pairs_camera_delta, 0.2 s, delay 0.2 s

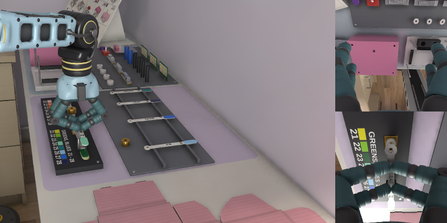R -193 40 809, -7 90 42, 93 -10 36, 0, tips 19 -8 109, 19 8 109, -19 8 109, -19 -8 109. L -273 -400 1240, -8 90 43, 38 42 -82, 112, tips 19 66 131, 19 -66 131, -19 -66 131, -19 66 131. Base. Camera 1216, 8 -90 -43

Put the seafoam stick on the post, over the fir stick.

R: position x=+0 y=+2 z=+1 rotation rx=+0.0 ry=+0.0 rz=+0.1 thumb thumb_x=+0 thumb_y=+3 thumb_z=-2 index index_x=+0 index_y=-5 index_z=-3 middle middle_x=+0 middle_y=-4 middle_z=-3 ring ring_x=+0 ring_y=+4 ring_z=-3 | L: position x=+0 y=+0 z=+0 rotation rx=+0.0 ry=+0.0 rz=-0.1 | base forward=+0 left=+0 turn_left=+0.0
